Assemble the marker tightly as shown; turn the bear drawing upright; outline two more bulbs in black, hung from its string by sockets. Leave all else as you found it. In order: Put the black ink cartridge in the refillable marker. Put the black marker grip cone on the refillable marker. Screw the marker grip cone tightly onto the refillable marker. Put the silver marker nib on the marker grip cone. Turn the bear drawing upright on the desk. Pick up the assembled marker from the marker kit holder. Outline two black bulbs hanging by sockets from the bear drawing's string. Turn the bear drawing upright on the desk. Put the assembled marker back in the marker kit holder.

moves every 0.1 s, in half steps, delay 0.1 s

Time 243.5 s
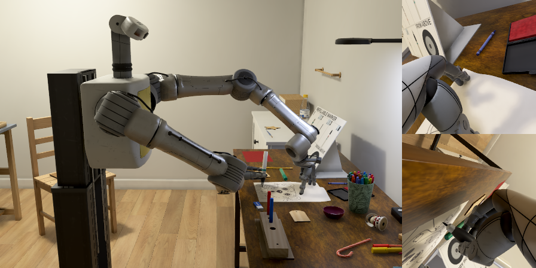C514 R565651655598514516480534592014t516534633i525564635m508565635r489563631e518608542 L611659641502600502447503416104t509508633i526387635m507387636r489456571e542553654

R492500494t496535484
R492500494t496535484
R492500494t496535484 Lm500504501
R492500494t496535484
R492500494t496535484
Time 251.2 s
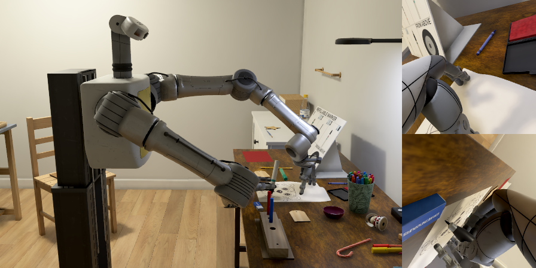C514 R569651622598514516480534592014t516535633i524564635m507565635r489563630e523607511 L611659641502600502447503415104t509508633i526387635m507387635r489456571e541553654

R496500492t496535484
R495500494t496535484
R492500494t496535484 L497512500
R491500496t495535484r500495498
R491500496t495535484
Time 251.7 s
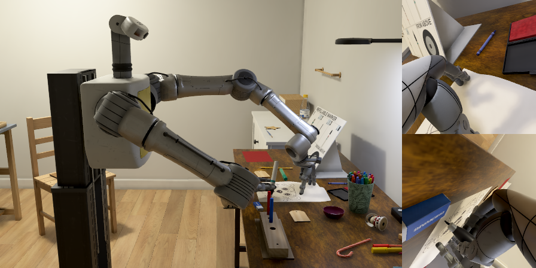C514 R568651620598514516480534592014t516534633i524564635m507565635r489563631e522607509 L611659641502600503447503415104t509508633i526387635m507387636r489456571e541553654

R492500497t495535484
R491500498t495535484
R491500498t495535484r500496499 Lm500503501
R491500498t495535484e501498498
R492500497t495535484e501498498 Lm500503500
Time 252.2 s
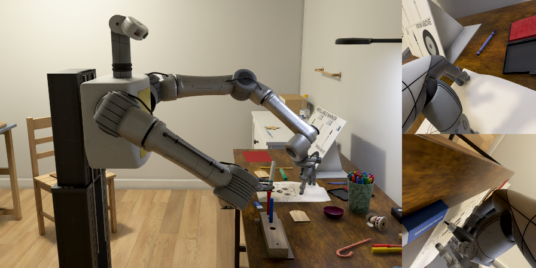C514 R566651620598514516480534592014t516534633i524564635m507565635r489563630e522607508 L611659641502600503447503415104t509508633i526387635m507387636r489456571e542553654

R495500496t495535484r500495498e501498498
Rt495535485
Rt495535485 L497510500
Rt495535485
Rt495535484
Rt495535484
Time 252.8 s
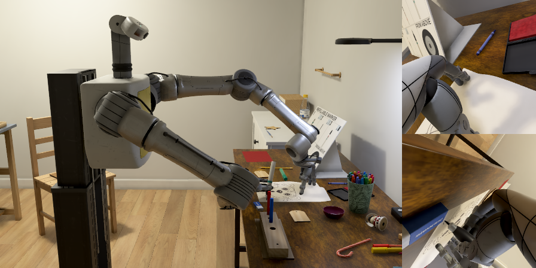C514 R565651619598514516480534592014t516534633i524564635m507565635r489562630e522607508 L611659641502600502447503415104t509508633i526387635m507387635r489456571e541553654

Rt495535484 Lm500503501
Rt495535485
Rt495535485
Rt495535484
Rt495535484 Lm500503502
R500496500t495535484
R500494500t494535485
R504492505t494535485
R508492509t494535484 Lm500503501
R512494514t494535484r500496499
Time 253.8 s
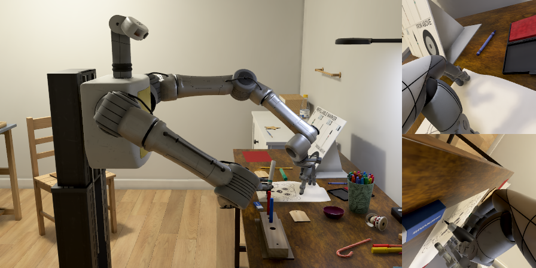C514 R566650620598514516480534592014t516534633i524564635m507565635r489562630e523606508 L611659641502600503447503415104t509508633i526387635m507387636r489456571e541553654

R513498515t494535484
R515498517t494535484
R515498517t494535485m498489495r500495498 Lm500503500
Rt494535485
Rt494535484
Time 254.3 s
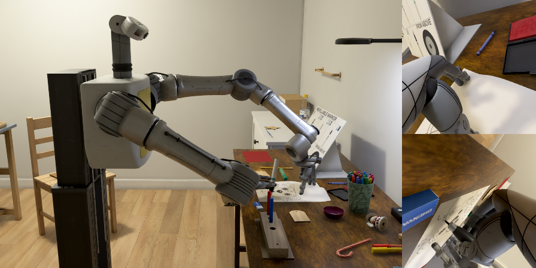C514 R570650623598514516480534592014t516534633i524564635m506565635r489562631e523606512 L611659641502600502447503415104t509508633i526387635m507387635r489456571e542553654

R500500500t494535484r500496499
Rt494535484
Rt494535484
R498498499t494535484
Rt493535484r500495498
R498500499t493534484
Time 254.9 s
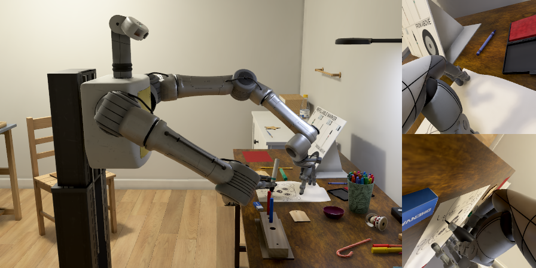C514 R570650624598514516480534592014t516535633i524564635m506565635r489562631e523606512 L611659641502600502447503415104t509508633i526387635m507387635r489456571e541553654

R497504500t493534484
R497506500t493534484
Rt493534485 Lm500503501
R500502500t493534485
Rt493534485
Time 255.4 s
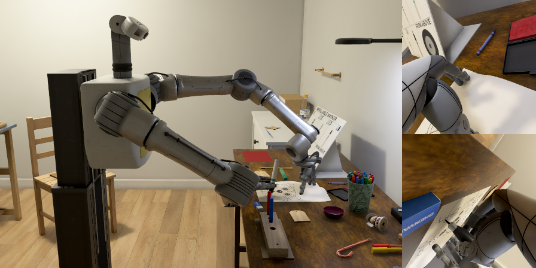C514 R569651624598514516480534592014t516535633i524564635m506565635r489562630e523607512 L611659641502600502447503415104t509508633i526387635m507387635r489456571e541553654

R498502499t493534485r500496499
Rt492534485
Rt492534485 Lm500503502
Rt492534485r500495498
Rt492534485
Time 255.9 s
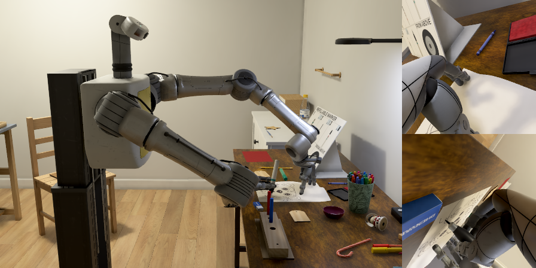C514 R569651624598514516480534592014t516535633i524564635m506565635r489562631e523607512 L611659641502600502447503415104t509508633i526387635m507387635r489456571e541553654

R500500500t492534485
R501500498t492534485
R504500498t492534485
R504500495t492534485 Lm501502500
R504500495t492534485
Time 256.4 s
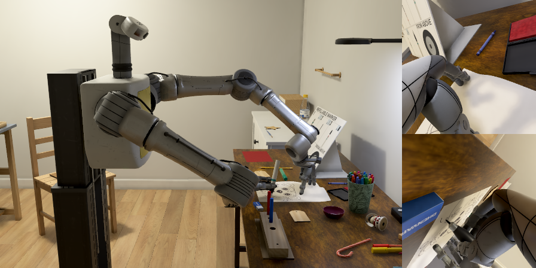C514 R570651623598514516480534592014t516535633i524564635m506565635r489562631e523607512 L611659641502600503447503415104t509508633i526387635m507387636r489456571e541553654

Rt492534485
R498500499t492534485
R495500496t492534485
R494500495t492534485
R494500495t492534485
